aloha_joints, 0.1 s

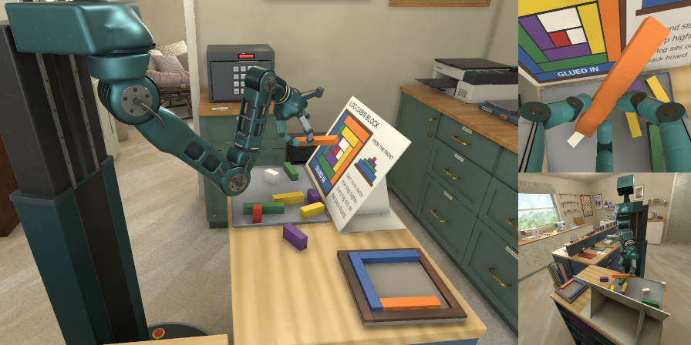R joints -44 36 130 9 -107 157, 428 326 196, 39 16 -91, -32 -90 -29, 30, tips 0 -25 153, 20 12 152, -18 10 152. Torso joints 622. Base. Camera 476 -660 589, -16 87 -46, 98 18 0
[-0.766, 0.625, 2.270, 0.162, -1.859, 2.738, 0.20, 0.000, -0.025, 0.153, 0.020, 0.012, 0.152, -0.018, 0.010, 0.152, 0.622, 0.000, 0.000, 0.000]

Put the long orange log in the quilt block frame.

[-0.717, 0.653, 2.240, -0.048, -1.833, 2.738, 0.10, 0.000, -0.019, 0.151, 0.019, 0.008, 0.151, -0.017, 0.006, 0.151, 0.622, 0.000, 0.000, 0.000]
